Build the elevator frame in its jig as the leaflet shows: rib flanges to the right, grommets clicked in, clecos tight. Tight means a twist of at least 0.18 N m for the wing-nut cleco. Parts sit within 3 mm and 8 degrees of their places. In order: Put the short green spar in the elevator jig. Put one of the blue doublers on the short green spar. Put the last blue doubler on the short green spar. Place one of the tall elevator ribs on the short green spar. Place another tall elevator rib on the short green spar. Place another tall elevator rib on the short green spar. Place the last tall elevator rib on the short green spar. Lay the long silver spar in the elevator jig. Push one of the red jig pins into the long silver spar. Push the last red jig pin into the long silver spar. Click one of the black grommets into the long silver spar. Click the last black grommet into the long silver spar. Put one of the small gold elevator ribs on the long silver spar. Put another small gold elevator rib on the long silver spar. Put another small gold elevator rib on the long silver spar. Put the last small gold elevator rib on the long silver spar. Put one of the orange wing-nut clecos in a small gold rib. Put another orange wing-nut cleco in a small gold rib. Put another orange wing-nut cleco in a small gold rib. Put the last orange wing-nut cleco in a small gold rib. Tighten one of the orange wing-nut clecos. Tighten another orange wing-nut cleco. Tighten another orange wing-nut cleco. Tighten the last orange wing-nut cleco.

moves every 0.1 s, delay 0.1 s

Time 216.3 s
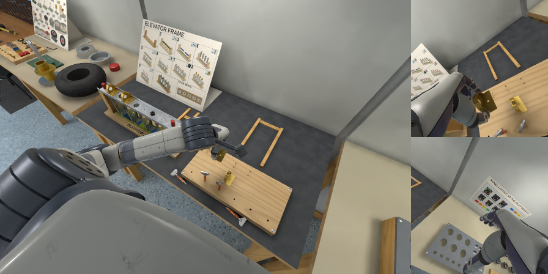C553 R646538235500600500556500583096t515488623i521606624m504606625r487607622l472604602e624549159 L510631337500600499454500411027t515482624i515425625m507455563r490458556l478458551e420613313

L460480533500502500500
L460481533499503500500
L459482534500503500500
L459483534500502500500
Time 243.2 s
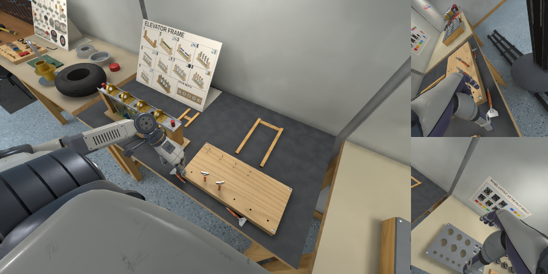C553 R646538235500600500556500583096t515488623i521606624m504606625r487607622l472604602e624549159 L470661333500600500410500543052t515501626i515411624m506457575r490460566l479461560e389595296

L500498501500469500500t500499497i501511487
L500500501501469500500t500495493i501510492
L501502500501468500500t500489485i501509498
L502505500501468500500t500489484i500505500e504519464
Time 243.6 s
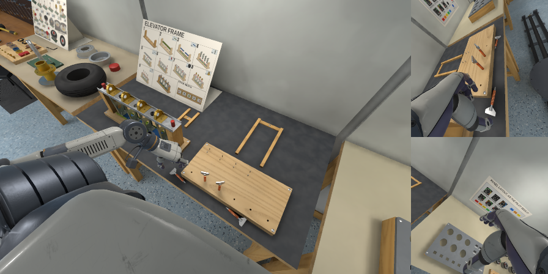C553 R646538235500600500556500583096t515488623i521606624m504606625r487607622l472604602e624549159 L469660334500600500400500498039t516495623i516425608m506457575r490460566l479461560e385594284

L501508500500469500500t501490488i501505500e511527461
L501510501500469500500t501491495i500504500e518532458
L501514501500471500500t501490498
L500517501501474500500t500498499i500503499m500500499
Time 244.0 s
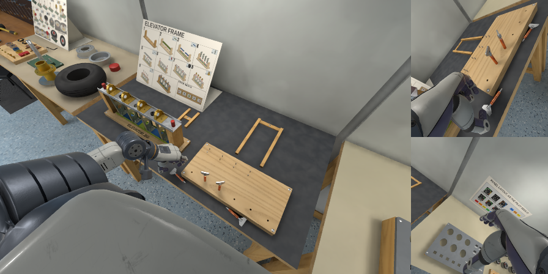C553 R646538235500600500556500583096t515488623i521606624m504606625r487607622l472604602e624549159 L470663334500600500412500453021t516481607i517433608m506457575r490460566l479461560e389605268

L500518501501478500500t501492498i502510496m500500497r500500498l500500498
L499516501500484501500t500498500i500501500m500499500r500501500l500501500
L499510501500492501500i500498501m500500501r500500501
Lt500501500i499497501r500500501l500500501
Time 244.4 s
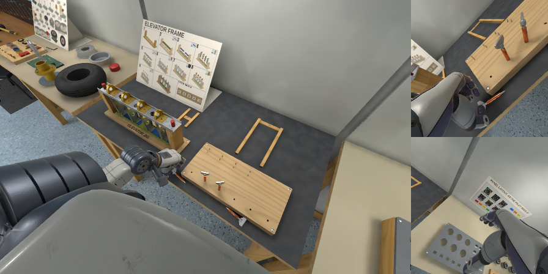C553 R646538235500600500556500583096t515488623i521606624m504606625r487607622l472604602e624549159 L469670335500600500431500428010t517473606i518440606m506456573r490460565l479461559e400616255

L500500500500500500500t501499501i500498501
Lt501498500
hold
L500503500
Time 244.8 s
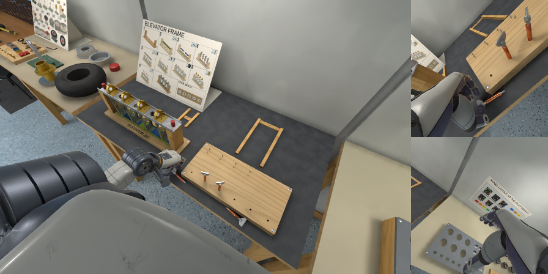C553 R646538235500600500556500583096t515488623i521606624m504606625r487607622l472604602e624549159 L469671335500600500433500426011t518472607i518435608m506457574r490460566l479461560e401617254

L500505500
L500506500
L500506500
L500506500
